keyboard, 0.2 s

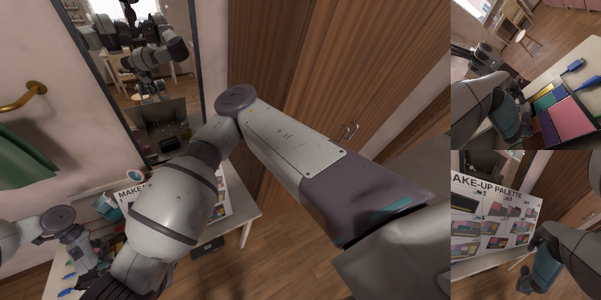R -137 543 108, 0 100 1, 38 0 93, 24, tips 24 27 133, 25 89 135, 9 54 92. L -459 727 127, 21 95 21, -54 -7 84, 12, tips 25 -35 133, 27 -79 135, 9 -56 79. Base. Camera 760, 0 70 71, 100 0 0

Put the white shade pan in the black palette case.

L> d1 f5 x12
